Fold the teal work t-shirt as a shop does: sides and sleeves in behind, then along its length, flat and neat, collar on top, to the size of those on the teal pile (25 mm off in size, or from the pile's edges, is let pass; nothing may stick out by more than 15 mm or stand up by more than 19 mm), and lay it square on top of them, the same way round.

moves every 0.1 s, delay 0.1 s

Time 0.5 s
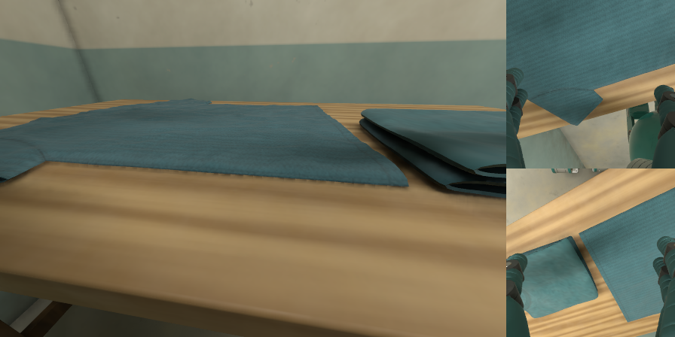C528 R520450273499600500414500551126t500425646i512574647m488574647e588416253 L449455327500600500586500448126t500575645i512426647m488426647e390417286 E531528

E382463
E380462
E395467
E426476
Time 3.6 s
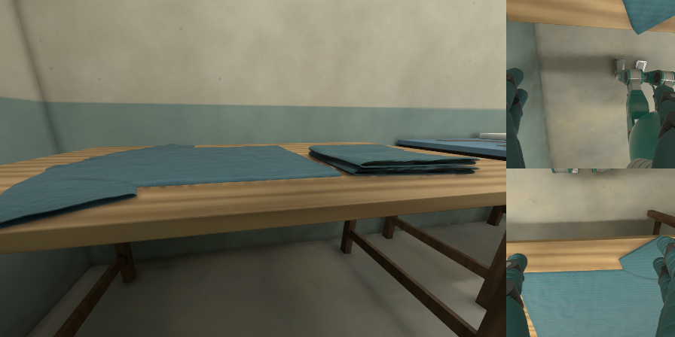C515 R482456273500600500402500482126t500425646i512574647m488574647e546422303 L393461267500600500599500517126t500575645i512426647m488426647e376424198 E490515

E505500
E521500
E538500
E542500
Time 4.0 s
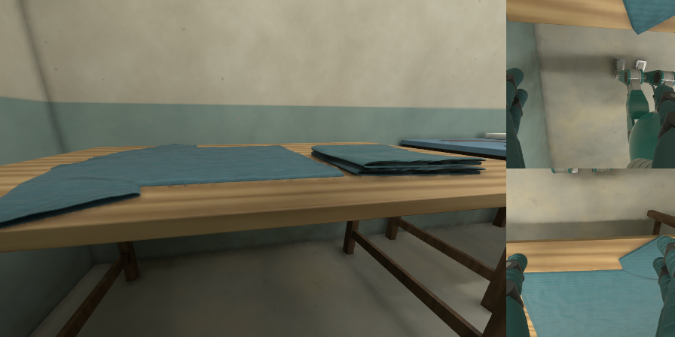C515 R483456273500600500401500484126t500425646i512574647m488574647e548422302 L394461270500600500599500515126t500575645i512426647m488426647e375424201 E491515

hold
hold
hold
hold
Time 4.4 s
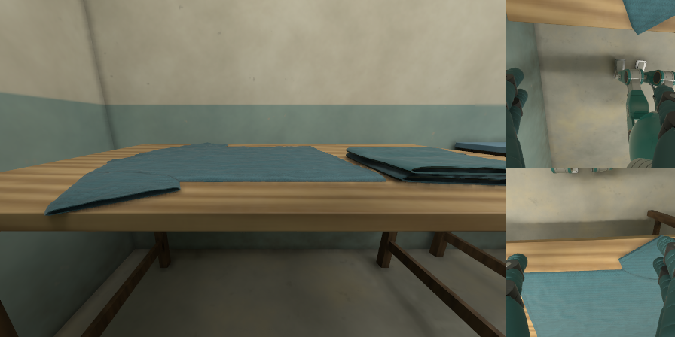C515 R491456275500600500400500498126t500425646i512574647m488574647e559422294 L402461284500600500600500501126t500575645i512426647m488426647e373424219 E500515

hold
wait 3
L500501500500499500500
L500503501500496499500e498503501
L499505503500493499500e495507503
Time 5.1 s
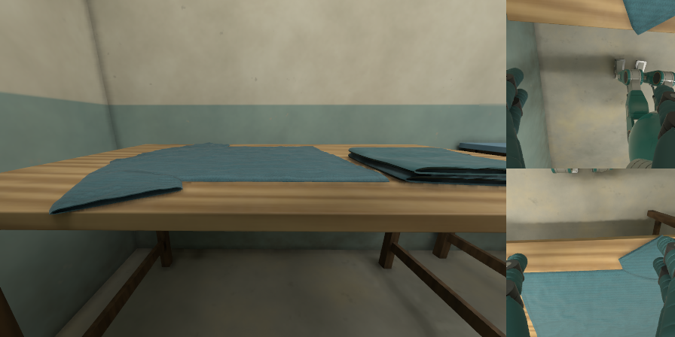C515 R491456275499600500400499499126t500425646i512574647m488574647e559422294 L403461284500600500600500502126t500575645i512426647m488426647e373424219 E500515

L499508504500490498500e494509505
L500511505500487497500e493511506
L501513506499485497500e492513508
L502515508499482497500e491515511
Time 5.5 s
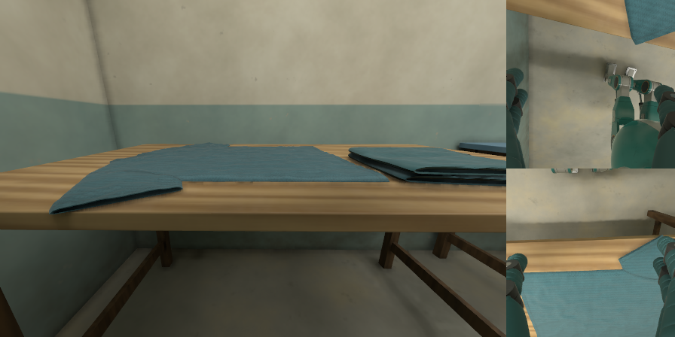C515 R491456275499600500400499499126t500425646i512574647m488574647e559422294 L402465286503600500598497518126t500575645i512426647m488426647e371427221 E500515

L504517509499480497500e491517513
L507518510498479497500e492517516
L510519511497478498500e493517519
L512520512497476498500e494518521
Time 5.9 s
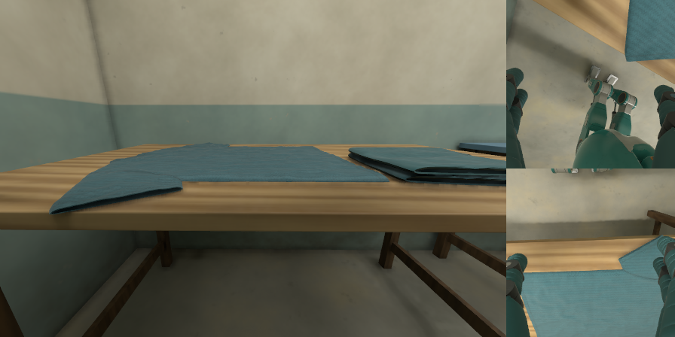C515 R491456275499600500400499499126t500425646i512574647m488574647e560422294 L404471290508600500590493544126t500575645i512426647m488426647e367434227 E500515

L515519512497476498500e495517522
L518518513497477499500e498515525
L520517513497477501500e500513527
L522517512497477501500e502512527
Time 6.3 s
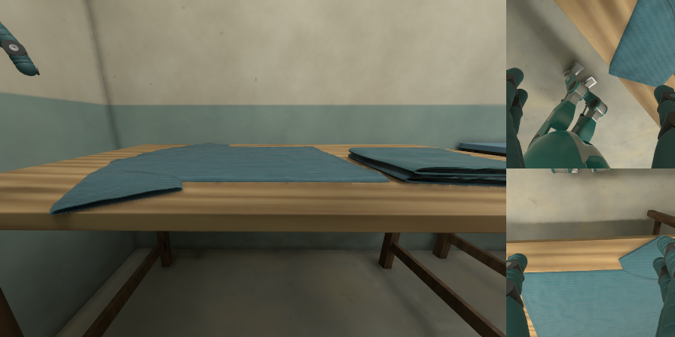C515 R491456275500600500400500499126t500425646i512574647m488574647e560422294 L412481296510599498565495576126t500575645i512426647m488426647e365442236 E500515

L523515511497478502500e504509527
L524514510498478502500e506508527
L523511509499480503500e508503525
L522510508499481503500e509501524
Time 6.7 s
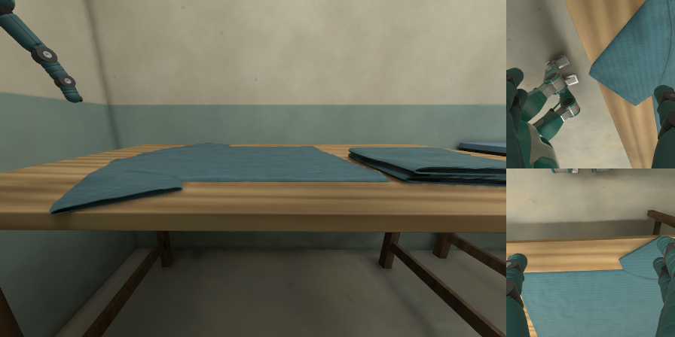C515 R491456275500600500400500499126t500425646i512574647m488574647e559422294 L422487301508600497537499593126t500575645i512426647m488426647e366446249 E500515

L521507507500483503500e509501522
L519507505500485503500e509501520
L517506504501487503500e509498517
L514504503501489503500e508497514
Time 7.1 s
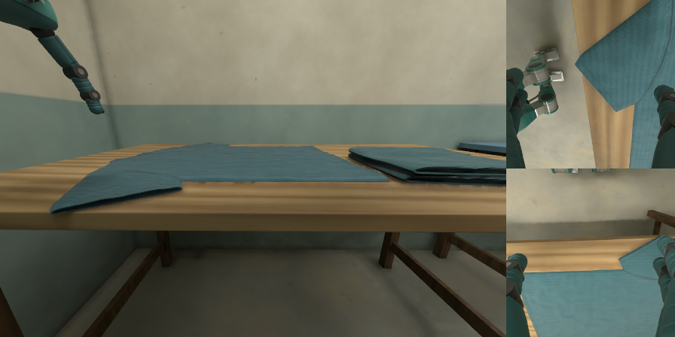C515 R491456275500600500400500499126t500425646i512574647m488574647e559422294 L430491304504600498513501599126t500575645i512426647m488426647e370447258 E500515

L511503503501491503500e507498512
L508503502501493502500e506499509
L505501501501496501500e504498505
L503500500500498500500e502498502
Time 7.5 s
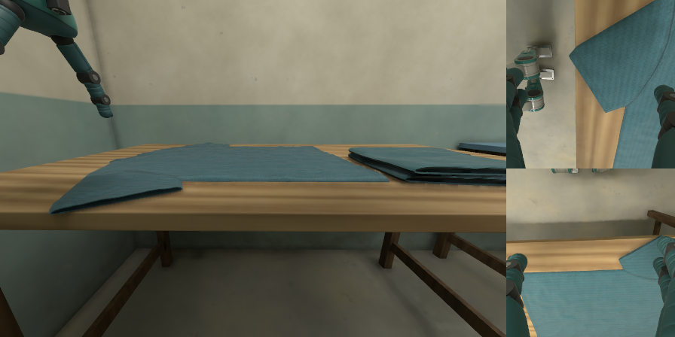C515 R491456275500600500400500499126t500425646i512574647m488574647e559422294 L435492305500600500500500600126t500575645i512426647m488426647e373446264 E500515

hold
L500500500500500500500
hold
hold
R510502508500504500500t500507500i500493500m500493500 L500502500t500492500i500508500m500508500
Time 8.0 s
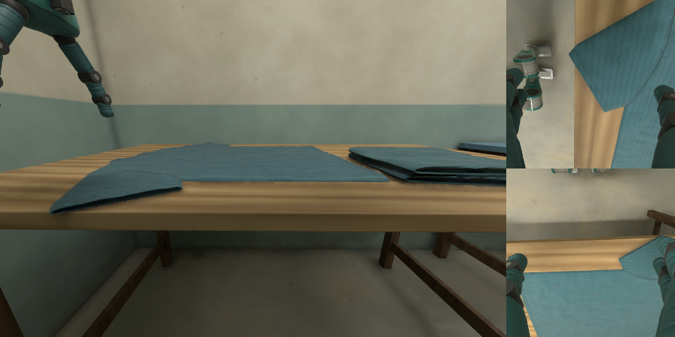C515 R491456275499600500400499499126t500425646i512574647m488574647e559422294 L435492305500600500499500600126t500575645i512426647m488426647e374445264 E500515

R520505516500509499500t500512500i500488500m500488500 L500504500t500488500i500512500m500512500
R525507521500512499500t500511500i500489500m500489500 L500505500t500489500i500511500m500511500
R527507523500512500500t500509499i500490499m500490499 L500505500t500491500i500511500m500511500
R529508524500512500500t500507500i500489500m500489500e533508498 L500505500t500493500i500511500m500511500
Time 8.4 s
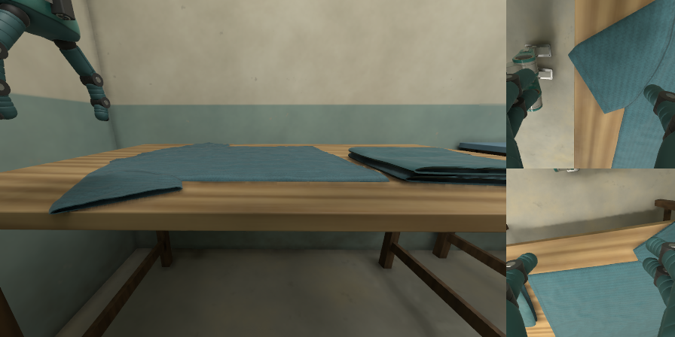C515 R499458282500600500401500513108t500437646i512562647m488562647e567425295 L435494305500600500499500600108t500563646i512438647m488438647e373446264 E500515

R530509526500514500500t500506500i500489500m500489500 L500505500t500494500i500511500m500511500
R532510527501515500500t500506500i500488500m500488500 L500505500t500494500i500511500m500511500
R533512527501515500500t500507500i500489500m500489500 L500506500t500494500i500511500m500511500
R533513528500516499500t500507500i500489500m500489500 L500507500t500493500i500511500m500511500
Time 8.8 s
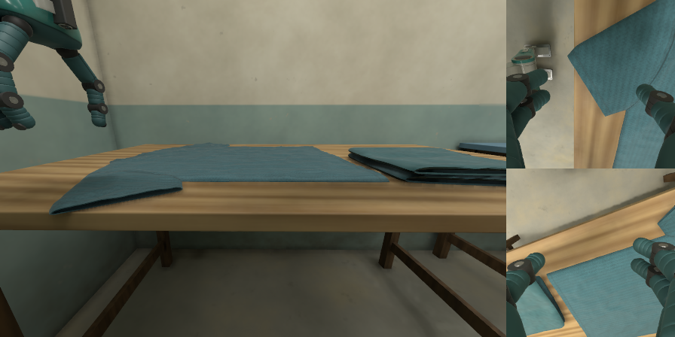C515 R513463294499600500406499533086t500445646i512548647m488548647e582429294 L435496305500600500499500600087t500555646i512451647m488451647e373446264 E500515

R533513528500517499500t500508500i500488500m500488500e529510491 L500507500t500492500i500511500m500511500
R533514528500517500500t500508500i500488500m500488500e529509489 L500507500t500491500i500512500m500512500
R533516528500517500500t500509500i500488500m500488500 L500508500t500491500i500512500m500512500
R532517527500517500500t500509500i500495500m500495500 L500508500t500491500i500505500m500505500
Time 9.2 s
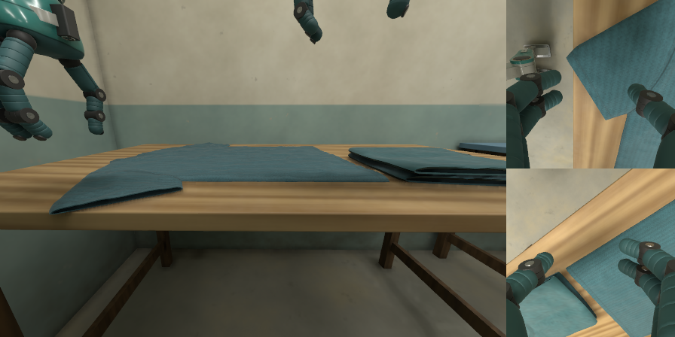C515 R527469306500600500417500556064t500454646i512535647m488535647e595435290 L435499305500600500499500600064t500546646i512465647m488465647e373447264 E500515

R531518526501517499500t500510500i500495500m500495500 L500508500t500491500i500506500m500506500
R529519524501517499500t500512500 L500508500t500489500
R528520523500517500500t500502499i500497499m500497499 L500508500t500498499i500503499m500503499
R526521522500516500500t500510498i500490498m500490498 L500508500t500490498i500510498m500510498
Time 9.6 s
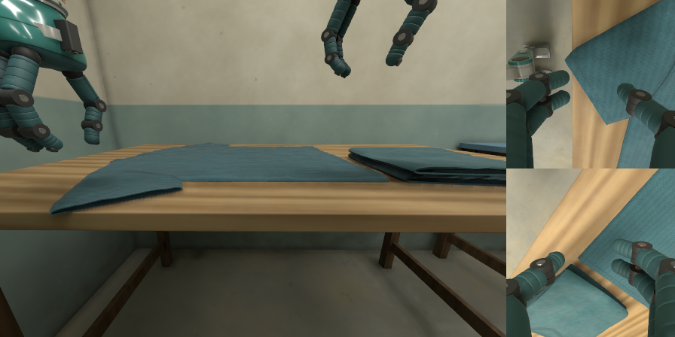C515 R539476316500600500432500573048t500465646i512529647m488529647e604440287 L435502305500600500499500600048t500536646i512471647m488471647e373448264 E500515

R524522520501516500500t500503500i500498500m500498500 L500508500t500497500i500501500m500501500
R521522517501515500500t500511498i500494499m500494499 L500508500t500490498i500506499m500506499
R519522516500514500500t500501501i500504501m500504501e508506495 L500508500t500499501i500496501m500496501
R517523515500514499500 L500508500
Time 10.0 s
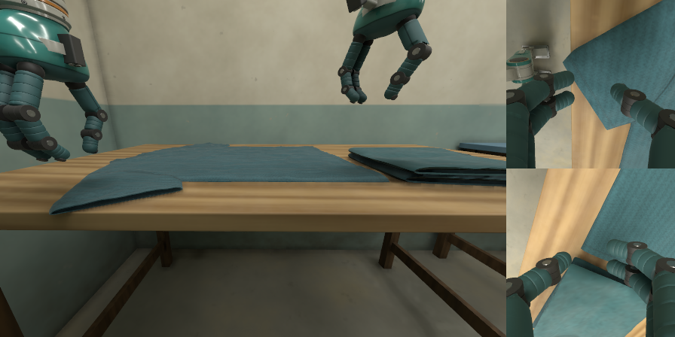C515 R551487326500600500454500589033t500474644i512523646m488523646e610445284 L435506305500600500499500600034t500527645i512477646m488477646e373450264 E500515

R515523513501514499500t500497501 L500508500t500502501
R512524510501513500500 L500508500
R511523508500512500500 L500507500
R509522507500511500500 L500506500
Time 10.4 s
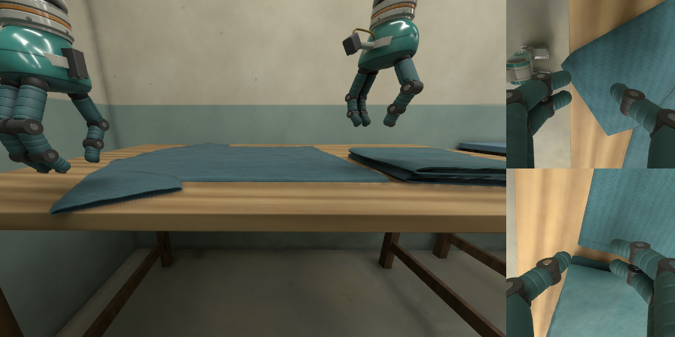C515 R557497332500600500474500596039t500471646i512527647m488527647e612448282 L435510305500600500499500600039t500529646i512473647m488473647e372451265 E500515

R507521506500510500500 L500506500
R505520505500509500500 L500506500
R504520503500508500500 L500506500
R503518502501507500500 L500505500
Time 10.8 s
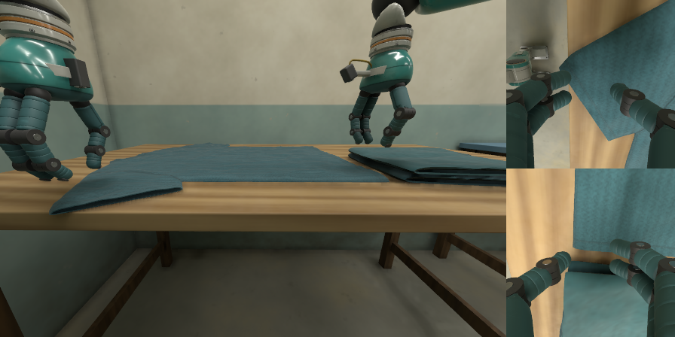C515 R560505334500600499487501599039t500471646i512527647m488527647e613452282 L435512305500600500499500600039t500529646i512473647m488473647e372452265 E500515

R502517501501506500500 L500505500
R501515501500506500500 L500504500
R500513501500505500500 L500504500
R500508500500503500500
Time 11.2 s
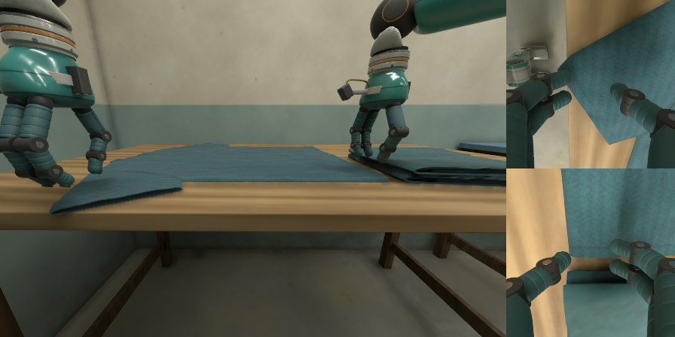C515 R561513335500600500498500600039t500471646i512527647m488527647e614455282 L435514305500600500499500600039t500529646i512473647m488473647e372452265 E500515

hold
hold
hold
R500502500e500497499 L500502500
R500505500 L500505500500501500500
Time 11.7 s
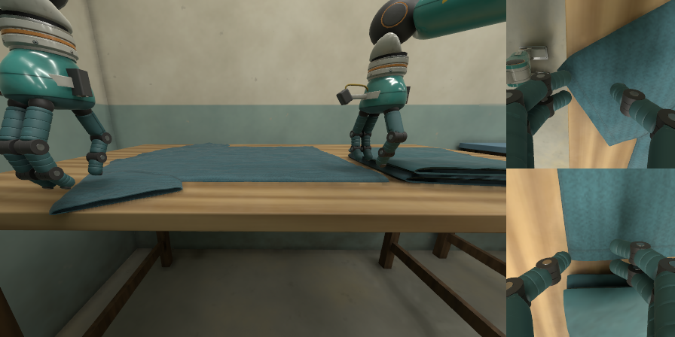C515 R561515335500600500500500600039t500471646i512527647m488527647e614456282 L435515305500600500499500600039t500529646i512473647m488473647e372453265 E500515

R501507499 L500508500
R501509499 L500509501
R501509499 L500508501
R501509500 L500508501
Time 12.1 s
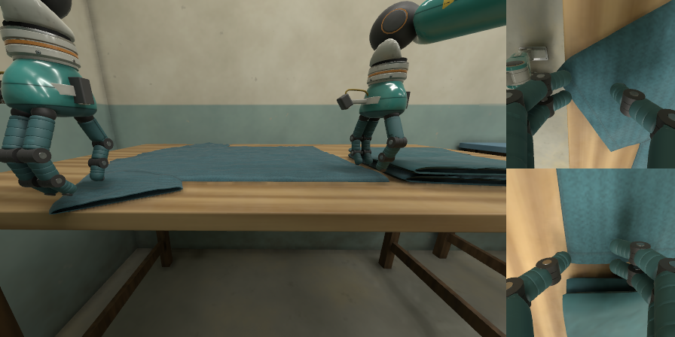C515 R561517334500600500500500600039t500471646i512527647m488527647e614456282 L435518305500600500500500600039t500529646i512473647m488473647e372454266 E500515

R501508500 L500508501
R501506500 L500506501
hold
L500501500
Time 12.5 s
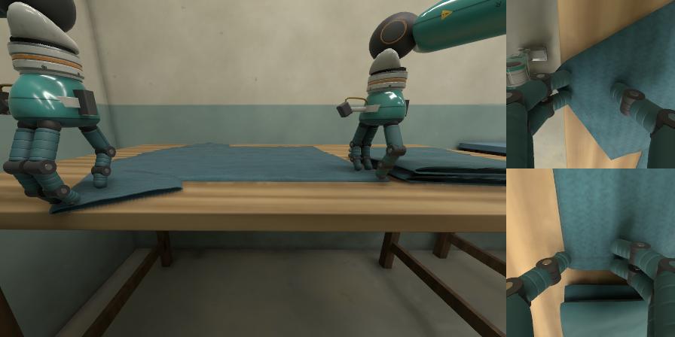C515 R561521334500600500500500600039t500471646i512527647m488527647e615457282 L435521306500600500500500600039t500529646i512473647m488473647e372455266 E500515

R500500500
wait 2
R500501500 L500501500
R500503500 L500502500
R500503500 L500503500
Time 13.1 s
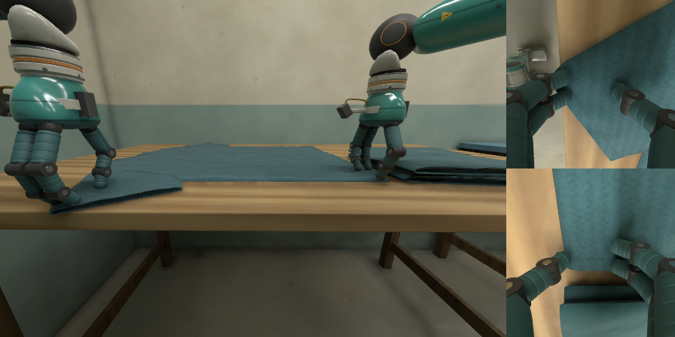C515 R561521334500600500500500600039t500471646i512527647m488527647e615458282 L435521306500600500500500600039t500529646i512473647m488473647e372455266 E500515

R500503500 L500503500
R500503500 L500504500
R500504499 L500504500
L500504500
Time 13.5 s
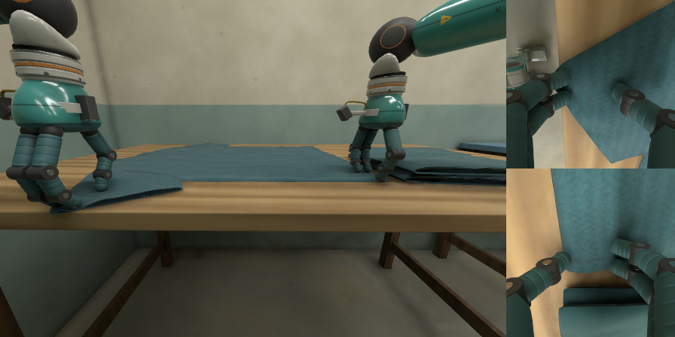C515 R561522334500600500500500600039t500471646i512527647m488527647e615458282 L435522306500600500500500600039t500529646i512473647m488473647e372456266 E500515

R500504500i500501500m500501500
Li500499500m500499500
L500503500
hold
hold
Li500499500
Ri500502501 Lm500499501
Rm500502501
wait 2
Rt500501500i500501501m500501501 Lt500499500m500500501
Rt500505500i500496501m500496501 Lt500495500i500504500m500504500
Ri500496500m500496500 Lm500505500
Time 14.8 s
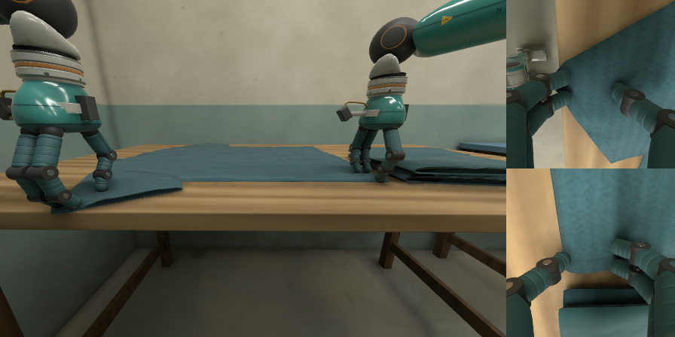C515 R561523335500600501500499600039t500472646i512527646m488527646e615458282 L435522306500600500500500600039t500529646i512472646m488473646e372456266 E500515

Rt500505500i500495500m500495500 Lt500495500i500504500
R500503499t500505500i500495500m500495500 Lt500495500i500504500m500505500
Rt500505500i500495500m500495500 L500503500t500495500i500504500m500504500
R500504499t500505500i500495500m500495500 Lt500495500i500504501m500504501
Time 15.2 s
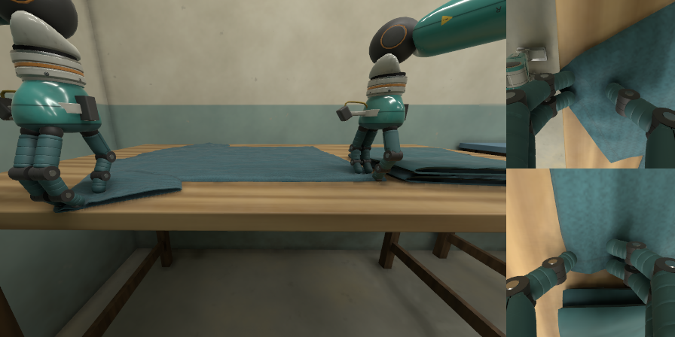C515 R561522335500600501500499600028t500478645i512523647m488523646e615458282 L435522306500600500500500600029t500523646i512477646m488477646e372456266 E500515

Rt500505500i500495500m500495500 Lt500494500i500504501m500504501
Rt500505500i500495500m500496500 Li500504500m500504500
Rt500505500i500495500m500496500 Lt500494500i500505500m500505500
Rt500505500i500496500m500496500 Lt500494500i500505500m500505500
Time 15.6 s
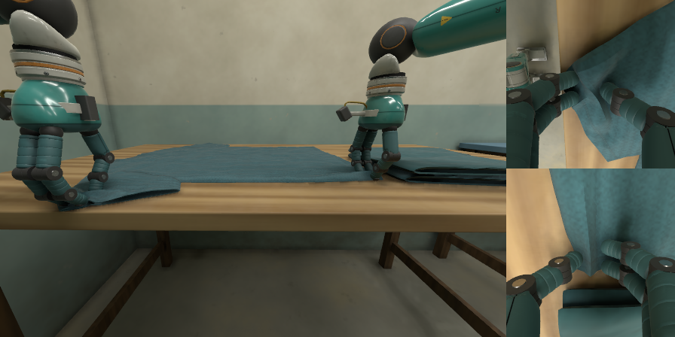C515 R561523335500600501500499600017t500484645i512518646m488518646e615458282 L435522306500600500500500600019t500518646i512481647m488481646e372456267 E500515

Rt500505500i500496500m500496500 Lt500494499i500505500
Rt500505500i500496501m500496501 Lt500494499i500505500m500504500
Rt500505500i500496501m500496501 Lt500494499i500505500m500504500
Rt500505500i500496500m500496500 Lt500495500i500505500m500504500
